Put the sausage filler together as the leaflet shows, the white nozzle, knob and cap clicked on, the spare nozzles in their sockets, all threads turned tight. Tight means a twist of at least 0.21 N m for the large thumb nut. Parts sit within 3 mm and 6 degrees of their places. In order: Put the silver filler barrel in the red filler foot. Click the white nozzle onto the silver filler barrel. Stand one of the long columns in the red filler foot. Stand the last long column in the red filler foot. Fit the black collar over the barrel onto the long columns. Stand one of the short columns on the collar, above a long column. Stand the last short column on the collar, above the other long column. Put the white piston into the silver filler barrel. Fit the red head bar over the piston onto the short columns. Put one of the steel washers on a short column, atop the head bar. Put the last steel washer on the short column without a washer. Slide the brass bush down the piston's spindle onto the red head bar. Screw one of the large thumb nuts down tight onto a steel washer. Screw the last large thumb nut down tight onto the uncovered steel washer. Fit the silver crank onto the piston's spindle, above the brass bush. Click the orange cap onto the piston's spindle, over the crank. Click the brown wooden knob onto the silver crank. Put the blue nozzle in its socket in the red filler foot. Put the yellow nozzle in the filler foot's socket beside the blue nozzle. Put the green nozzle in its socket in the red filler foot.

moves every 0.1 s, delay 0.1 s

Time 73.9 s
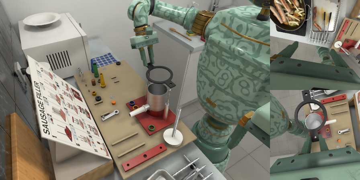C542 R513611411522591464414500449025e515576502 L557584284500600500450500587110e626546288

R500503500499500502500
R500503500499500502500
R501504500
R501505500
R500505500
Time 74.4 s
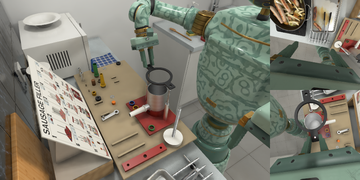C542 R513613411520591462414497449025e515577503 L557584284500600500450500587110e626546288

R500505500
R500505501
R501505501
R501505500
R500506500
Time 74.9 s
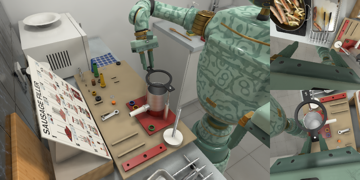C542 R513617411520591462414497449025e515578503 L557584284500600500450500587110e626546288

R500506500
R501505500
R501505500
R500505501
R500505501
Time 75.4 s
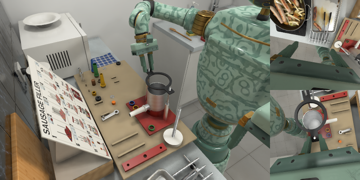C542 R513620411520591462414497449025e515579503 L557584284500600500450500587110e626546288

R501505500
R501505500
R500505500
R500505500
R500505500
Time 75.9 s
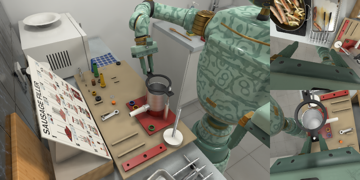C542 R513623411520591462414497449025e515580503 L557584284500600500450500587110e626546288

R500505501
R501505501
R501505500
R500505500
R500505500
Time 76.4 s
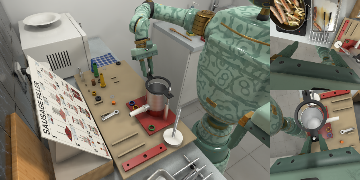C542 R513626411520591462414497449025e516581504 L557584284500600500450500587110e626546288

R500505500
R501505500
R501505500
R500505500
R500506500
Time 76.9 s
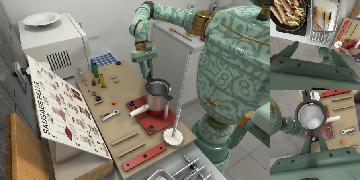C542 R513629411520591462414497449025e516582504 L557584284500600500450500587110e626546288

R501506501
R501505501
R500505500
R500505500
R501505500
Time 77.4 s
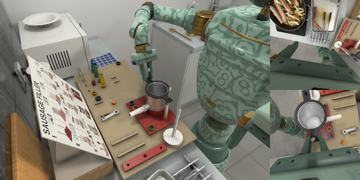C542 R513632411520591462414497449025e516584504 L557584284500600500450500587110e626546288

R501505500
R500505500
R500505501e500498499
R500505501
R501505500
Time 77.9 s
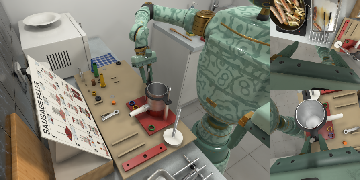C542 R513635411520591462414497449025e516584504 L557584284500600500450500587110e626546288

R501505500
R500505500
R500504500
hold
R501501501500500501500
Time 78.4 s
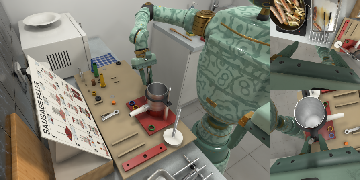C542 R513638411520590462414497449025e516585504 L557584284500600500450500587110e626546288

hold
hold
R500500500501500500515
hold
hold
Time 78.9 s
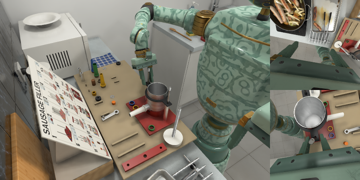C542 R513638411519591462414497449040e516585504 L557584284500600500450500587110e626546288

hold
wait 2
R497492505500501500500
R493485510501503500500
R484487514503509499500
R474493517505515499500
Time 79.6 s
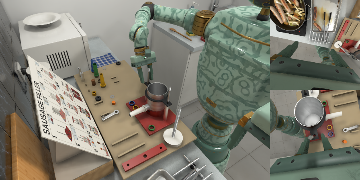C542 R511634414518591463412497452040e517583506 L557584284500600500450500587110e626546288

R463498521507521500500
R456500524508526500497
R453500526508529500500
R452500527508531501500
R451500528506531502500
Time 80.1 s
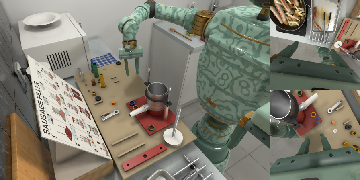C542 R489633426504595470400502494037e519582508 L557584284500600500450500587110e626546288

R451500528505531503500
R451500528504531504500
R451500527503531505500
R451502527502531505500e496497495
R451504526501531505497
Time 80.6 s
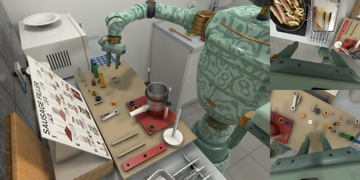C542 R463633440485597480413496550037e518582507 L557584284500600500450500587110e626547288

R452506526499531506500
R453509526498531507500
R453513527497531508500
R454516526496530509500
R455518525495529510500
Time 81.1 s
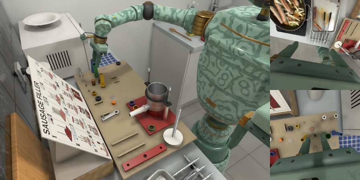C542 R437639454467594491455492589034e514585502 L557584284500600500450500587110e626547288

R456519524494528510500
R462517521494524509500
R469515517494520508500
R477513511496513506500
R485512505498506503500
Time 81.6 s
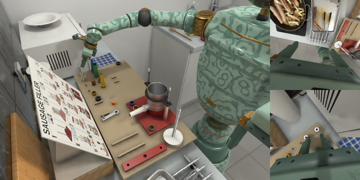C542 R418647464453588499496499600034e511590495 L556584284500600500450500587110e626547288

R493507501
R498503500500501501500
hold
hold
hold
